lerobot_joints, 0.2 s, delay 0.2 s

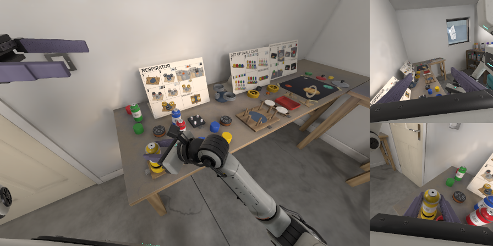R joints 25 6 -48 118 -146 73 -6, 393 155 133, 30 76 -57, 93 -36 1, 51. L joints 28 46 29 110 -58 87 -28, 405 269 451, 37 -93 -7, -93 -37 -2, 128. Torso joints 381. Base. Head 6 45. Camera 151 8 532, 71 7 -71, 10 -99 0
{"right_j1.pos": 25.3, "right_j2.pos": 5.6, "right_j3.pos": -47.9, "right_j4.pos": 118.0, "right_j5.pos": -146.1, "right_j6.pos": 73.3, "right_j7.pos": -5.6, "right_grip.pos": 40, "left_j1.pos": 27.7, "left_j2.pos": 46.4, "left_j3.pos": 29.4, "left_j4.pos": 110.4, "left_j5.pos": -58.3, "left_j6.pos": 87.2, "left_j7.pos": -28.1, "left_grip.pos": 100, "t1.pos": 380.7, "forward.pos": 0.0, "left.pos": 0.0, "turn_left.pos": 0.0, "pan.pos": 5.8, "tilt.pos": 44.8}

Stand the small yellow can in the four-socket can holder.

{"right_j1.pos": 22.0, "right_j2.pos": 6.8, "right_j3.pos": -48.1, "right_j4.pos": 116.1, "right_j5.pos": -146.6, "right_j6.pos": 69.0, "right_j7.pos": -8.6, "right_grip.pos": 32, "left_j1.pos": 27.8, "left_j2.pos": 46.5, "left_j3.pos": 29.3, "left_j4.pos": 110.4, "left_j5.pos": -58.3, "left_j6.pos": 87.2, "left_j7.pos": -28.0, "left_grip.pos": 100, "t1.pos": 380.3, "forward.pos": 0.0, "left.pos": 0.0, "turn_left.pos": 0.0, "pan.pos": 5.8, "tilt.pos": 44.8}
